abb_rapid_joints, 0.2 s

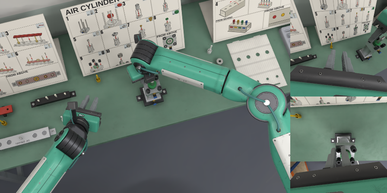R joints 100 -1 -110 52 -70 80 41, 722 48 146, 0 0 -100, 14 -99 0, 14. L joints 86 62 -91 111 -122 36 35, 684 245 190, 72 -40 -57, -49 -87 -1, 19. Torso joints 591. Camera 291 169 1373, 29 -8 -95, -28 -96 0
T_ROB_R: MoveAbsJ [99.5,-1.3,-109.5,51.6,-70.2,80.3,41.4], vmax, fine, tool0;
T_ROB_R: g_MoveTo 14.1;
T_ROB_L: MoveAbsJ [85.9,62.1,-90.9,111.4,-122.5,36.3,35.1], vmax, fine, tool0;
T_ROB_L: g_MoveTo 18.6;
Set_torso [590.6];

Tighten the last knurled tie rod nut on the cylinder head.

T_ROB_R: MoveAbsJ [100.1,-1.9,-111.2,50.9,-68.1,79.9,71.1], vmax, fine, tool0;
T_ROB_R: g_MoveTo 0.0;
